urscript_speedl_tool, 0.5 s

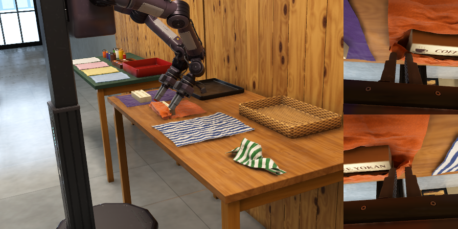R -33 540 1813, -60 76 -25, 37 -1 -93, 14. L -105 540 1986, -60 76 -25, 37 -1 -93, 14. Base. Camera 588, -2 30 95, 100 6 0

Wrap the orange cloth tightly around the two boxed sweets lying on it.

speedl(in_tool([0.022, 0.004, -0.051, 0.02, 0.57, -0.01]), a=5) # right
rq_move(214) # right
speedl(in_tool([0.015, 0.000, -0.045, 0.01, 0.57, 0.00]), a=5) # left
rq_move(223) # left
set_base([0.000, 0.000, 0.000])
